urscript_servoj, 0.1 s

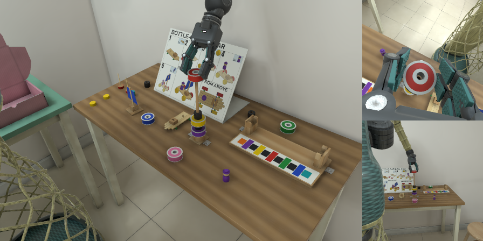R joints 123 7 -28 96 -1 -70 -29, 547 -524 295, -72 0 -70, 0 100 0, 54. Torso joints 801. Camera -153 -947 721, 65 46 -61, 53 -85 -7
servoj([2.1392, 0.1221, -0.4894, 1.6818, -0.0090, -1.2246, -0.4984])
rq_move(131)
set_torso([0.801])

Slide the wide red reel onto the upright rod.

servoj([2.1290, 0.1258, -0.4861, 1.6769, -0.0078, -1.2184, -0.4968])
rq_move(139)
